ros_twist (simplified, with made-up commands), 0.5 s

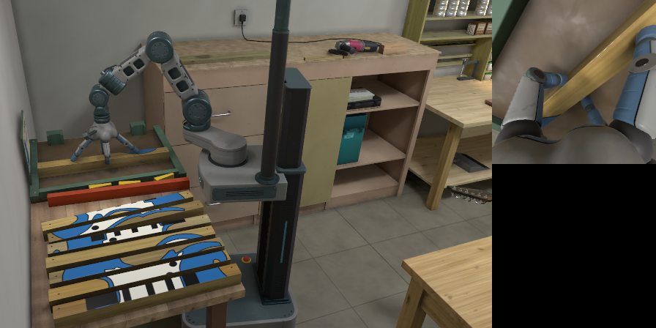R 533 -115 876, 0 0 -100, 24 -97 0, 38, tips 0 -28 157, 121 0 140, 0 29 157, -121 0 141. Base. Camera 286 1529 1770, -17 -86 -49, -99 16 6

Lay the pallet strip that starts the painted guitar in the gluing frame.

twist: {linear: {x: -0.030, y: 0.122, z: 0.002}, angular: {x: 0.00, y: 0.00, z: 0.00}}
gripper: {position: 0.024}
thumb: {thumb_x: 0.000, thumb_y: 0.000, thumb_z: 0.000}
index: {index_x: 0.000, index_y: 0.000, index_z: 0.000}
middle: {middle_x: 0.000, middle_y: 0.000, middle_z: 0.000}
ring: {ring_x: 0.004, ring_y: 0.000, ring_z: 0.002}
cmd_vel: {linear: {x: 0.000, y: 0.000}, angular: {z: 0.000}}
